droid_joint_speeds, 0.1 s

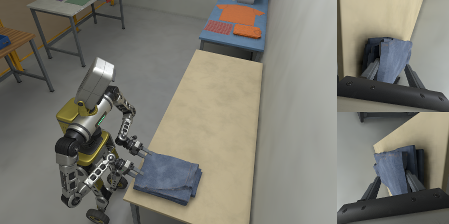R joints 8 31 -69 126 -42 -79 -16, 362 -80 901, 89 2 -46, -46 -1 -89, 68. L joints 9 28 -71 125 -44 -83 -15, 359 72 902, 89 2 -45, 45 1 89, 68. Torso joints 478. Base. Camera 704 -722 2205, -19 67 -72, 95 32 4

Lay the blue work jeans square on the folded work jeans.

[0.00, -0.03, 0.12, 0.23, 0.48, -0.30, -0.30, 0.37, 0.00, -0.09, 0.14, 0.24, 0.53, -0.32, -0.35, 0.37, 0.000, 0.000, 0.000, 0.00]
